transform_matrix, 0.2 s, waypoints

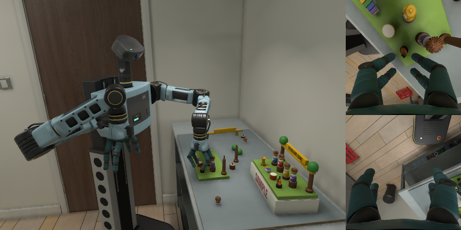R 280 -371 270, 0 0 -100, 0 100 0, 112, tips 19 -66 131, 19 66 131, -19 66 131, -19 -66 131. L 432 -3 81, 0 0 -100, 100 -9 0, 32, tips 19 24 131, 19 -24 131, -19 -24 131, -19 24 131. Base. Camera 762 -957 652, -41 86 -30, 91 42 -5
right matrix: -1.000 0.000 -0.002 0.280 0.000 1.000 0.001 -0.371 0.002 0.001 -1.000 0.270; gripper: 0.112; thumb: 0.019 -0.066 0.131; index: 0.019 0.066 0.131; middle: -0.019 0.066 0.131; ring: -0.019 -0.066 0.131
left matrix: 0.091 0.996 -0.001 0.432 0.996 -0.091 -0.002 -0.003 -0.003 0.000 -1.000 0.081; gripper: 0.032; thumb: 0.019 0.024 0.131; index: 0.019 -0.024 0.131; middle: -0.019 -0.024 0.131; ring: -0.019 0.024 0.131
base: 0.000 0.000 0.000

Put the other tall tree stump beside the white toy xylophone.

right matrix: -1.000 0.000 -0.002 0.280 0.000 1.000 0.000 -0.371 0.002 0.000 -1.000 0.270
left matrix: 0.091 0.996 -0.001 0.432 0.996 -0.091 -0.002 -0.002 -0.002 0.000 -1.000 0.086; gripper: 0.037; thumb: 0.019 0.028 0.131; index: 0.019 -0.028 0.131; middle: -0.019 -0.028 0.131; ring: -0.019 0.028 0.131
